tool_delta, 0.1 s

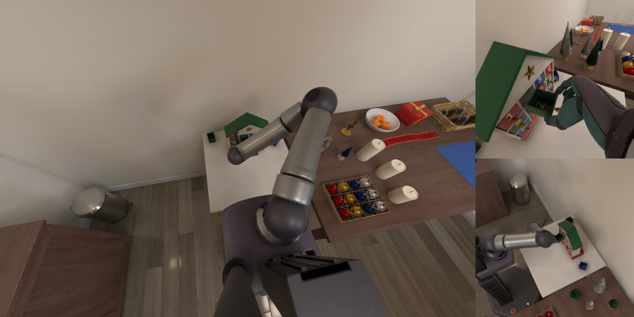R 55 736 504, -20 81 54, 94 1 34, 29, tips 15 17 124, 15 76 125, 7 45 63, -10 43 56, -22 42 51. Base. Camera 934, 0 87 50, 100 0 0

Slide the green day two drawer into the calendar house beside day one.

R503499503498500502485t501519497i502482496m500499500r500500500l500500500 B500500500
